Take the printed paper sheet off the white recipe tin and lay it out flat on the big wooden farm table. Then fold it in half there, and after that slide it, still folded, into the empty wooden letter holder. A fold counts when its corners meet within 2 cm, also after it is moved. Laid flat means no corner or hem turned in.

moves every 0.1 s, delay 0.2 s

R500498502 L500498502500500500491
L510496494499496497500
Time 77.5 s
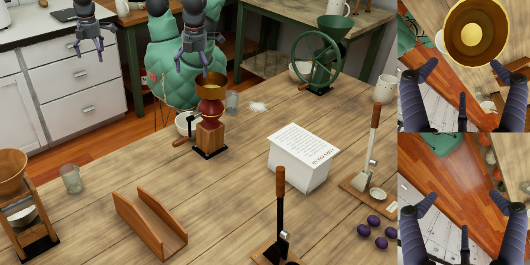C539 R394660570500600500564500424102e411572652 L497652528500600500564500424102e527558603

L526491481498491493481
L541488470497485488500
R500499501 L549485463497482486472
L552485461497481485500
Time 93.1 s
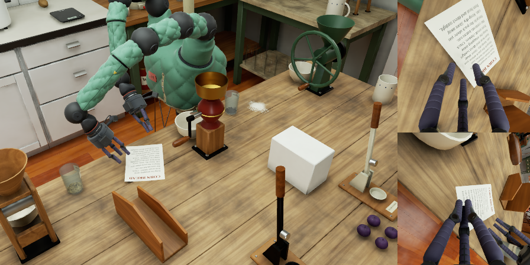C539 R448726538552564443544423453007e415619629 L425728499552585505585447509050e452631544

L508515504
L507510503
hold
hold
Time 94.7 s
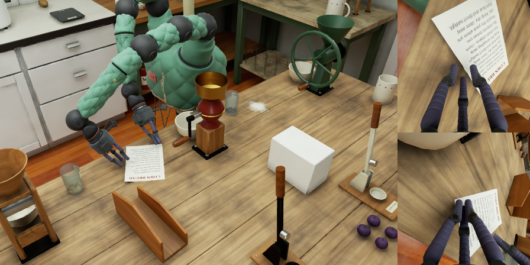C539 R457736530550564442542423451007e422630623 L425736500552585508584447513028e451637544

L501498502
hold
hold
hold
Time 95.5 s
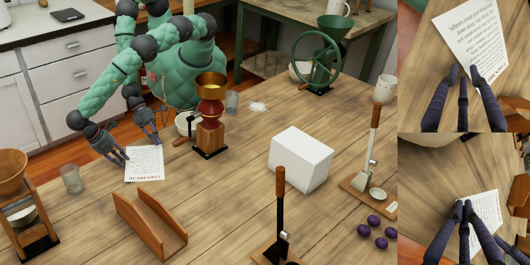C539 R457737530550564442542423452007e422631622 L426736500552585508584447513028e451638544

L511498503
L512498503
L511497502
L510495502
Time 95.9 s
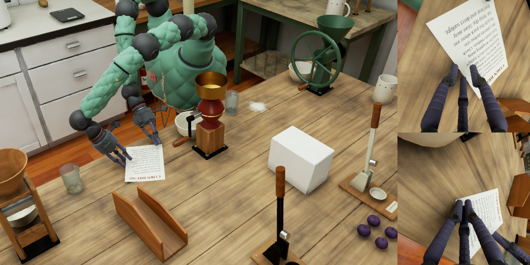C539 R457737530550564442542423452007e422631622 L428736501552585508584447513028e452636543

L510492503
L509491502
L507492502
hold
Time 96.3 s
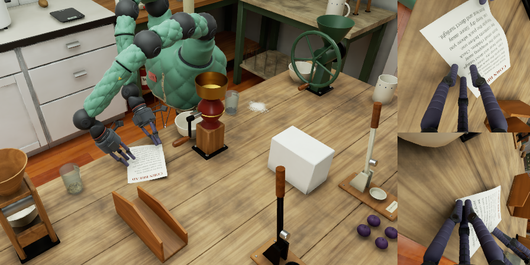C539 R457737530550564442542423452007e422631622 L432735501552585508584447513028e455633543

hold
hold
hold
L495491506500500498504
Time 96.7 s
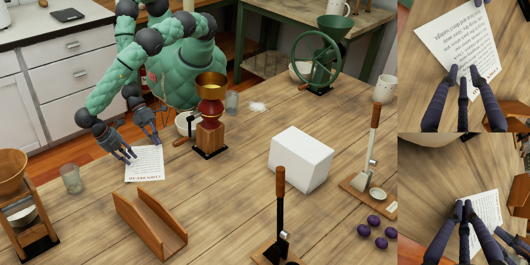C539 R457737530550564442542423452007e422631622 L433734501552585508584447513028e456631543

R500502503 L489485512500500496508
R498502506 L482484524500500494500
R495502509 L477488535501500493511
R493502512 L475494543501500492500
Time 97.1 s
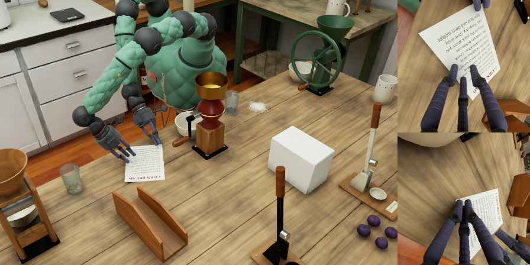C539 R457737530550564442542423452007e422631622 L431732503554584508583445513028e455630543

R492502514 L474496546501500492508
R492502515 L474498548501500492500
R491502515 L474498548501500492504
R491502515 L475500549501500492500
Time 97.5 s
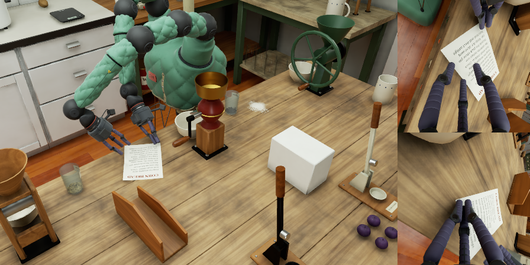C539 R455737532550564441542423452006e421631624 L423730516561579509578438512042e447631549

R492502515 L475501547501500492500
R492502515 L479509541501499492500
R492502514 L485518532501499493500
R495503511 L492527521501500493500
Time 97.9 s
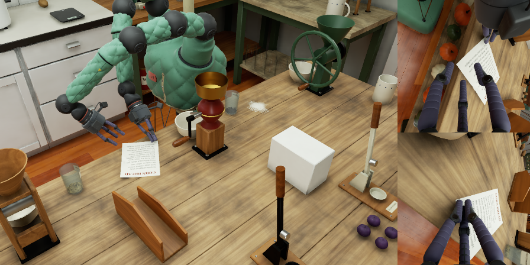C539 R452737536550564441542423452006e418630626 L414730530568573510572432511046e439634556

L497531513501500494500
L499523506
L501513503
hold
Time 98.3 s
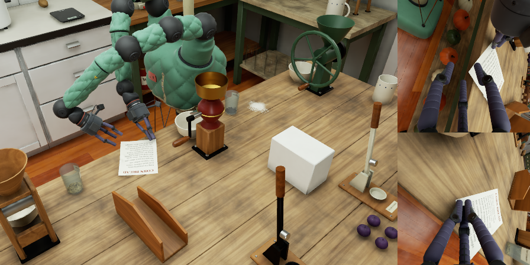C539 R450737538550564441542423452006e417629628 L411739537573567511567426510046e432646561

hold
hold
R501502504
hold
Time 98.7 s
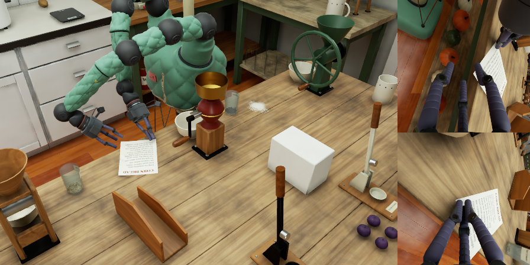C539 R450737538550564441542423452006e417629628 L411741537574567511566426510046e432650562

hold
hold
L500499500
hold
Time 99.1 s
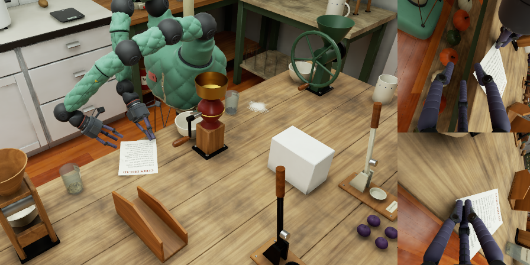C539 R450737538550564441542423452006e417629628 L411741537574567511566426510046e432650562

hold
L501498501
hold
hold
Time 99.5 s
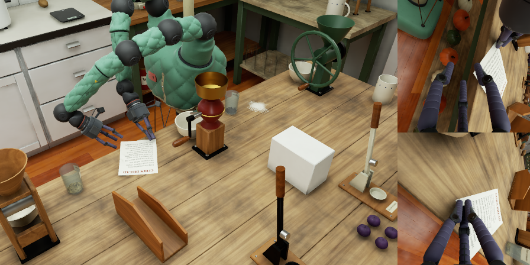C539 R450737538550564441542423452006e417629628 L411741537574567511566426510046e432651562

L507498502
L513498503
L518498503
L519497503
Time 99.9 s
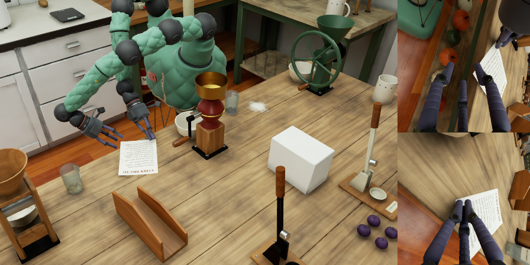C539 R450737538550564441542423452006e417629628 L412741537574567511566426510046e432650561

L517494502500500501500
L515490502
L511485501500500502500
L508482501500500502500
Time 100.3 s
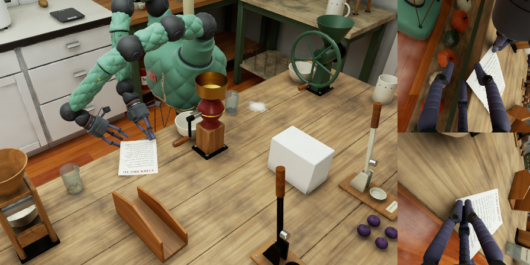C539 R450737538550564441542423452006e417629628 L418740538573567511566426510046e435645559

L505481497499500503500
L505483493499500504503
L506487485499500506500
L507491479499500507505
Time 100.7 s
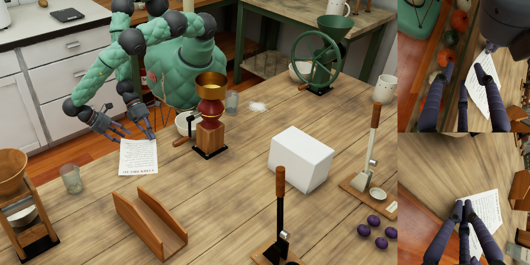C539 R450737538550564441542423452006e417629628 L420736537571569510568428510046e438637557

L507494475499499508500
L507496474499499508509
L507497474499500508500
L508497474499500507517
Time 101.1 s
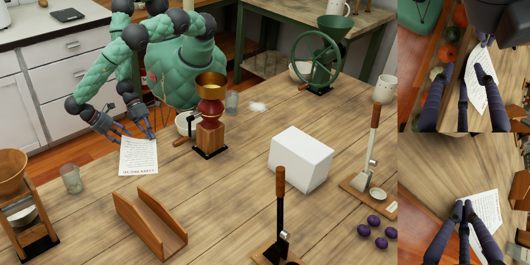C539 R450737538550564441542423452006e417629628 L422733531566574510574433512046e442631554

L508497476499500506500
L508496478499500505508
L508496479499500505500
L508497480499500504509
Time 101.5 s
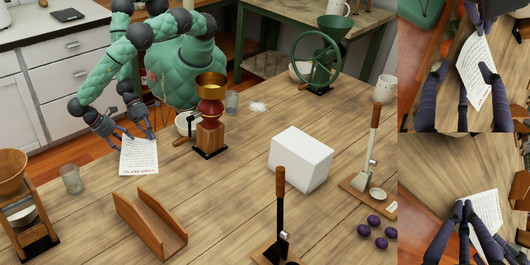C539 R450737538550564441542423452006e417629628 L425733522560579510578439512065e447629551

L508497480499500504500
L508497480499500504510
L508497480499500505500
L508497481499500504500
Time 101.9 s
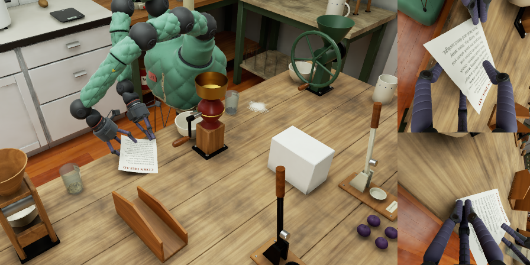C539 R450737538550564441542423452006e417629628 L427732515556582509581443513081e451628548

L506498486
hold
hold
hold
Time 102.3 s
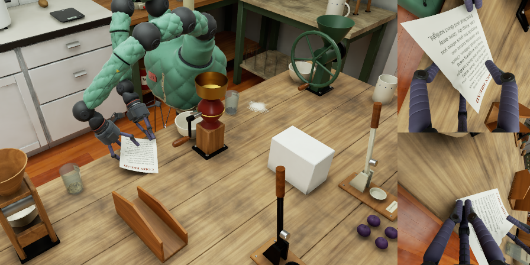C539 R450737538550564441542423452006e417629628 L430732509553585508583447513088e454627546

hold
R501503504 L504491502500500502500
L509484503499500503500
L513479503499500504500
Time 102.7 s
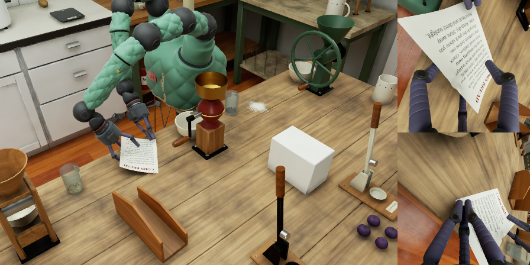C539 R450737538550564441542423452006e417629628 L430732509553585508584447513088e454627545

L516478504499500505500
L517479504500500505500
L519480504500500505500
L521483504499500505500
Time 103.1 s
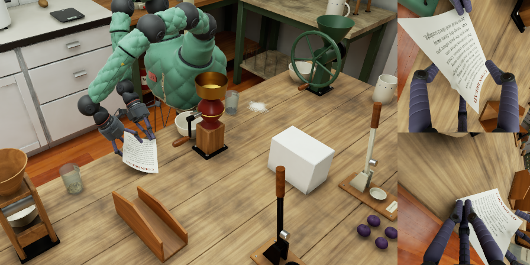C539 R450737538550564441542423452006e417629628 L434726510549587507586451514088e459619545

L523485504499500504500
L524488505
L525491504500500502500
L525495505
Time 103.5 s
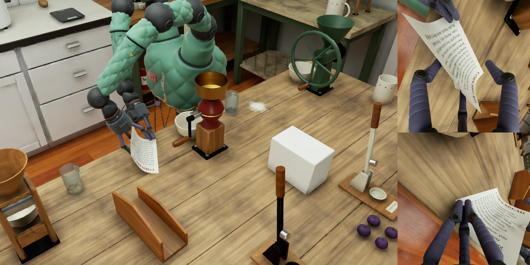C539 R450737538550564441542423452006e416629628 L441722511544590506588455514088e466610546

L526499505
L524505505500500499500
L521510504
L515517503500500497500
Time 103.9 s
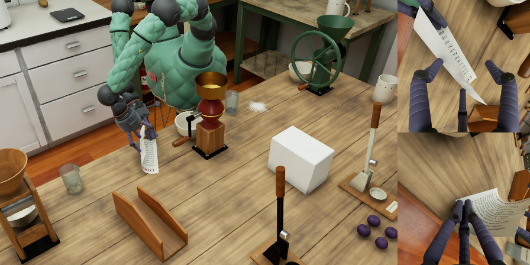C539 R450737538550564441542423452006e416629628 L449721512543590506589457514088e472605546

L509519502500500497500
L504515502500500497500
hold
L500502501500500499500
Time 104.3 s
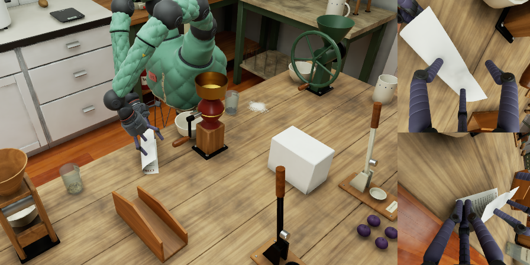C539 R450737538550564441542423452006e416629628 L453726513545589507588454514088e474607545

hold
L500499501
hold
L500500501
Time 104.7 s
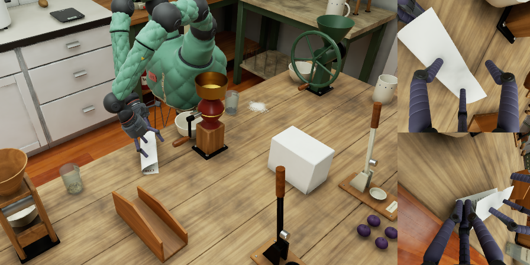C539 R450737538550564441542423452006e416629628 L453728513546588507587453514088e473609544

L499502501
L498504501500500499500
L498506501
R501501504 L498505501500500498500
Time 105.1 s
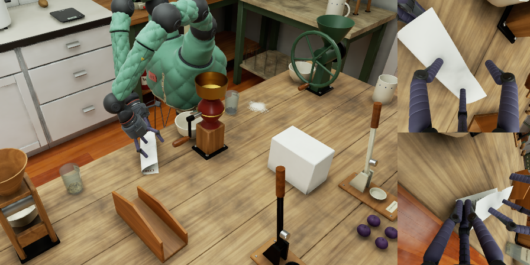C539 R450737538550564441542423452006e416629628 L453728513546588507587453514088e473610544

R501497504
R499495508 L499502501
R495494515 L500504501
R491491519 L500507501
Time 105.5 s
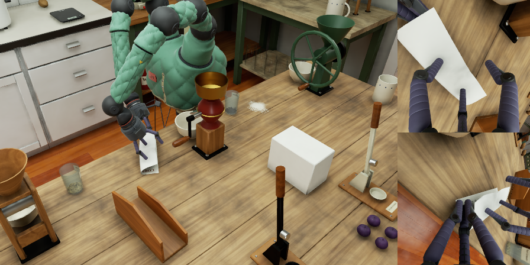C539 R450737539550564441542423452007e416629628 L453730513548587507586451513088e471612544

R489487519 L500509501
R492484511 L500510501
R497482497 L500511501
R504486486 L500509501
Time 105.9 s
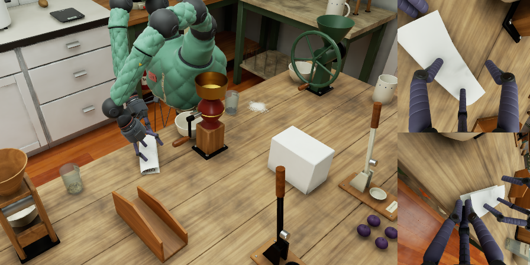C539 R447734544550564442542423451007e415626632 L452733512548587507586451514088e471614543

R508493477 L500505501
R509503478
R506511484
R503515492
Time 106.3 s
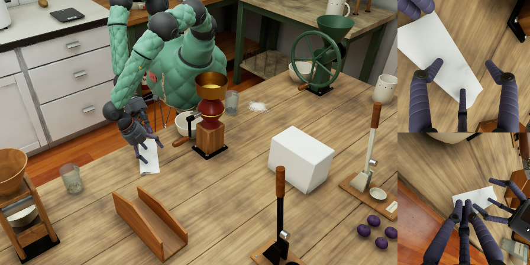C539 R448731539550564442542424451007e415623631 L452736512548587507586451514088e470616542

R501517498
R501514501
R500509501
hold
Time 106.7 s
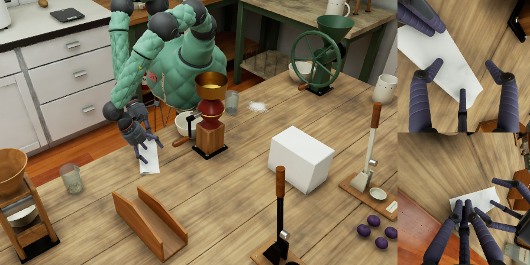C539 R449736536550564442542423451007e416628627 L452736512548587507586451513088e470616543

hold
hold
L500489501499499505500
L500480500499498510500
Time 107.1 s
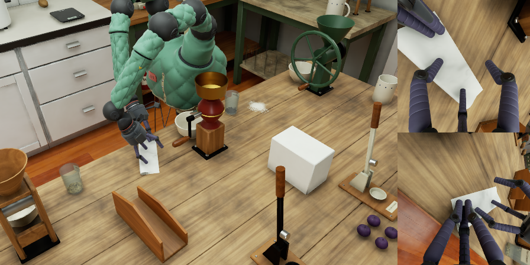C539 R449737536550564442542423452007e416630626 L452736513548587507586451514088e470617543

R501502502 L498479488498498514500
L495485476498498515500
L492493465498499515500
L491498462498499515500
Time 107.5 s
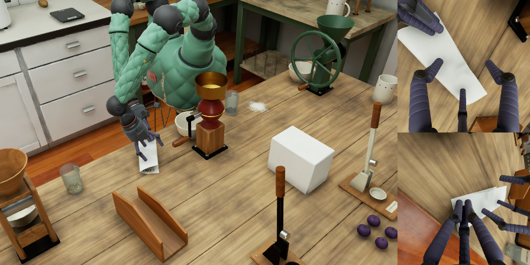C539 R449737536550564442542423452006e416630626 L452731511539592506591461516088e474611543

L494508471498500511500
L497519484
L499524495
L499521499
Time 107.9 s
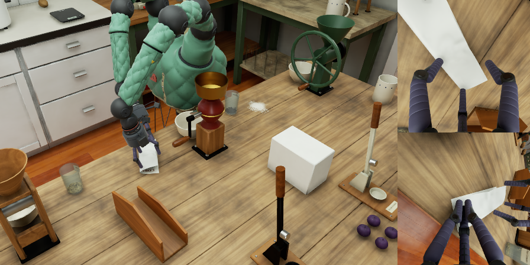C539 R449737536550564442542423452006e416630626 L450732500525597505595474517088e479610541

L500513501
L500506501
L500504502500500500497
L500501502500500500510
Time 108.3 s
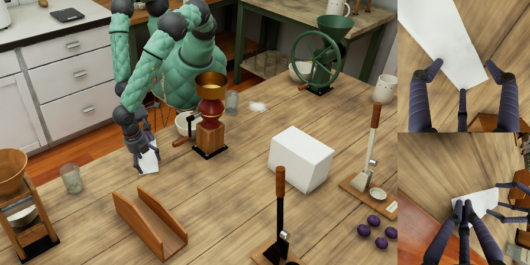C539 R449737536550564441542423452006e416630626 L450738499524597504596476517088e478615539

L501488502
L501475504
L499471515e502475507
L496475528
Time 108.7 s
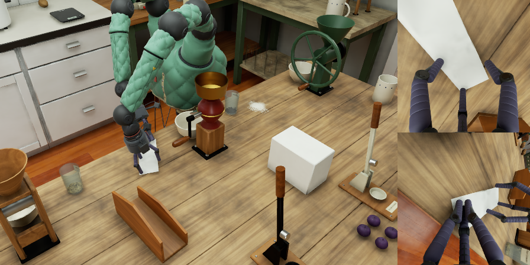C539 R449737536550564441542423452006e416630626 L450737499523597505596477517086e478615539

L494484539500500499488
L493492541
L495507530
L497522518
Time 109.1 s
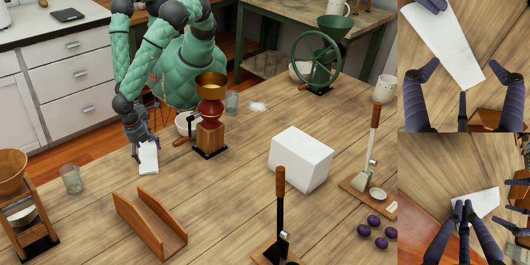C539 R449737536550564441542423452006e416630626 L448730507524597504596476517099e479607543

R501498502 L500528507
R500495503 L500525503
R498494510 L500515501
R495494517
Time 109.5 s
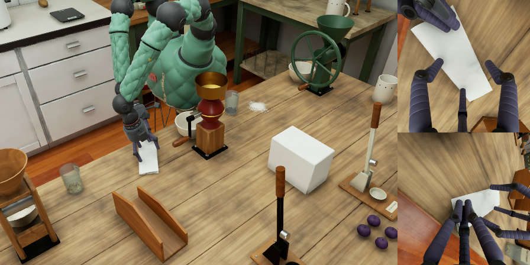C539 R449737536550564442542423452007e416630626 L447736513524597504595475517087e477608543

R491494524
R487493527 L501501502500500500503
R479485533 L501485502
R471476539 L502470503
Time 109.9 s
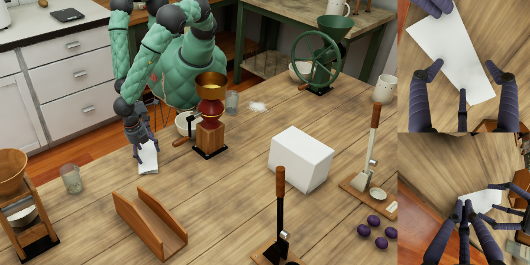C539 R447736541550564442542423451007e415628629 L447738512523597504596476517088e477610543

R464468542 L501468502
R460464543500499500507 L501476504
R457462540 L499488514
R454461536500499500513 L496494525500500500495
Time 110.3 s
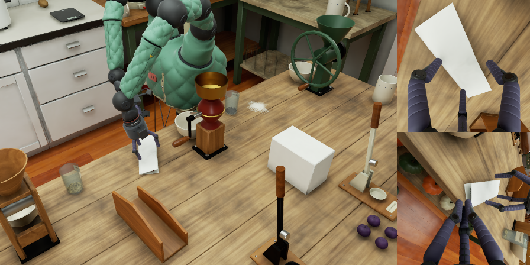C539 R438729552550564441542423451007e409620638 L447731513523597504596476517091e478605544

R453459533 L494494535
R453458532501500500507 L493497538
R452458532 L495510529
R452459531501500500506 L498525517
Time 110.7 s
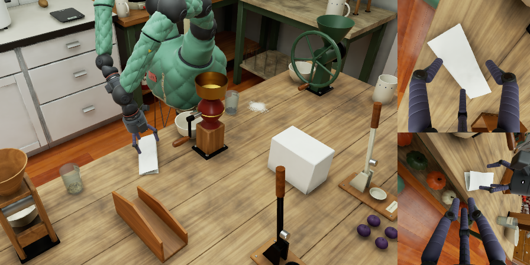C539 R423717563550564441542423452022e402609650 L446729520523597504596476517086e478602547

R452459530 L499531507
R454461528 L500527502
R466471522 L500516501
R481483514
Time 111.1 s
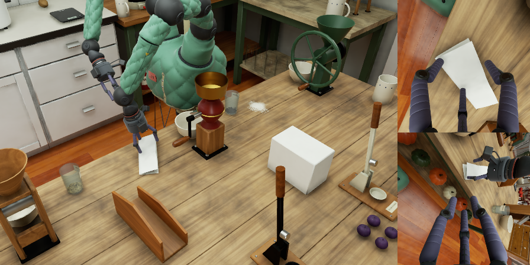C539 R408704572550564442542423452032e396599661 L445736526524597504596476517086e475604547

hold
L502501502500500499503
L502484502
L503468500
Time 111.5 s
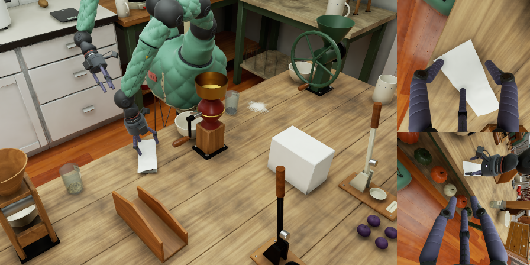C539 R401699576550564442542423451032e394595666 L445738525523597504596477517087e475607547

L504463490
L505470481
L505484482
hold
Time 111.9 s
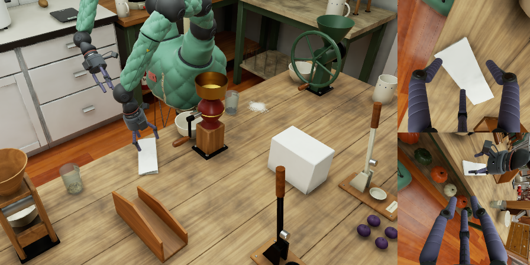C539 R401699576550564442542423451032e394595666 L445730524523597504596476517090e477602548

L501496495
hold
hold
hold
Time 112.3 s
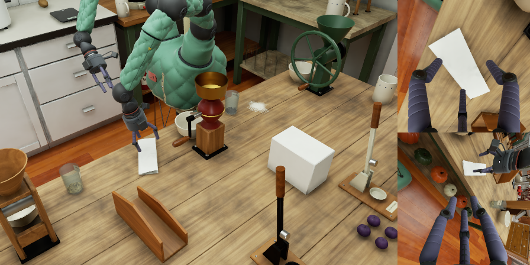C539 R401699576550564442542424451032e394595666 L446728520524597504596476517090e478601548

hold
R500498501
R500497502
hold
